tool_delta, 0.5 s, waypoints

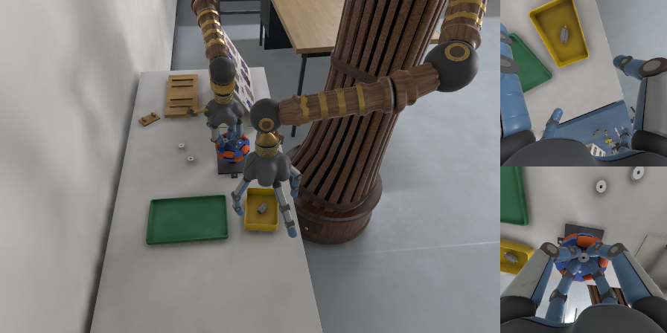R -74 865 900, 0 100 0, 50 0 87, 22, tips 0 -21 179, 21 0 179, 0 20 179, -21 0 179. L 64 808 586, 6 99 -16, 92 1 40, 148, tips 0 84 179, 146 0 158, 0 -84 179, -146 0 157. Base. Camera 991, 1 75 66, 100 -2 0

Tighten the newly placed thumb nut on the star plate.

R501500501500500487481t500510495i485500493m500484492r515500492 L500500500500500500501t500500500i501500500m500500500r500500501 B500500500
